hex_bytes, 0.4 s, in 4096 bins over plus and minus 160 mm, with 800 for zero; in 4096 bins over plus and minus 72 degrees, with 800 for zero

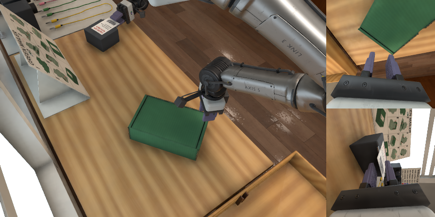R -216 783 1110, -64 14 -76, -9 -99 -10, 24. L 153 681 493, 0 100 0, -16 0 99, 30. Base. Camera 858, 2 80 60, 100 -2 0

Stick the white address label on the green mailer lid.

7FD7FE856800800800FFF800800800800800800AE4800800800
